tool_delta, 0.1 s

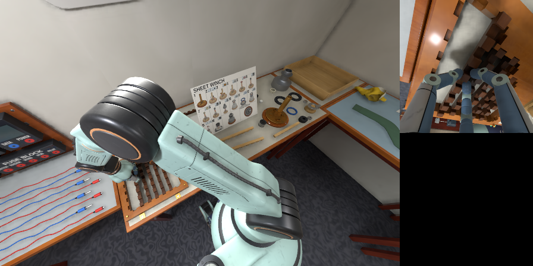R -319 657 180, 10 99 5, 88 -11 46, 17, tips 0 -16 148, 14 9 147, -15 9 147. Base. Camera 693, 0 83 55, 100 0 0

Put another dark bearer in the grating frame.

R500499506500500500485t500507497i497496498m505495497 B500500500
